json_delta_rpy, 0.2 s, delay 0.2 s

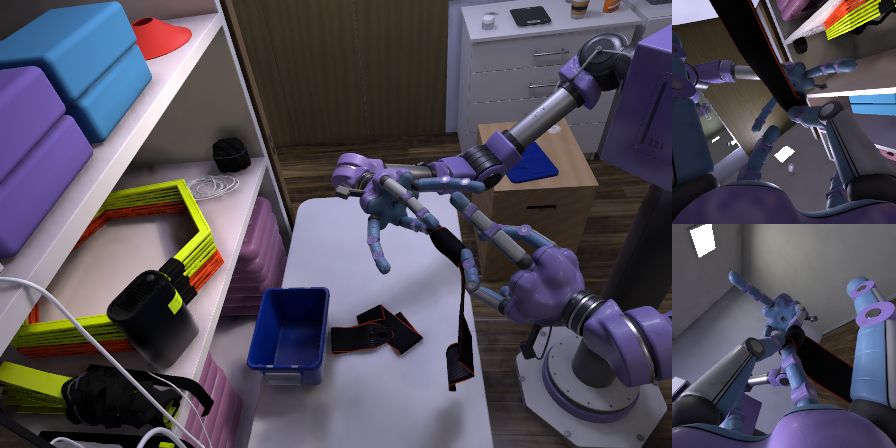R 693 -135 550, 1 99 14, -21 14 -97, 0, tips 0 -11 182, 116 0 177, 0 7 182, -115 0 177. L 669 -45 551, 0 -99 -14, 94 5 -34, 25, tips 0 22 179, 146 0 157, 0 -23 178, -144 0 160. Camera 1078 303 1140, -30 -66 -69, -83 54 -15

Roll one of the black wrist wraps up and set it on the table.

{}
